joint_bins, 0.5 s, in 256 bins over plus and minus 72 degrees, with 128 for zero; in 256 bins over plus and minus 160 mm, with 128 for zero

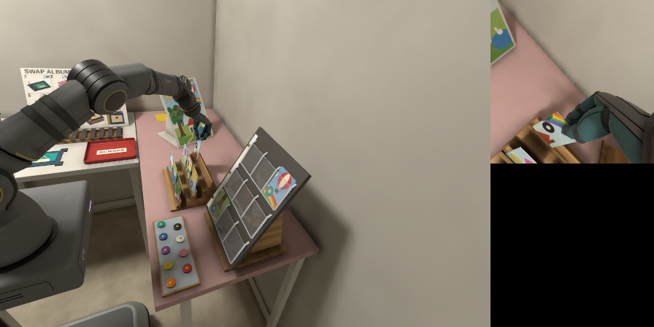R joints -23 56 32 59 -52 57 62, 542 349 169, -18 0 -98, 98 0 -18, 0, tips 13 33 104, 17 43 105, 4 43 105. Torso joints 580. Base. Camera 333 -450 611, 39 73 -56, 91 -40 11

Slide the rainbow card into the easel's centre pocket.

143 111 133 142 132 130 121 2 128 128 128 128 128 128 128 127 128 128 128 128 128
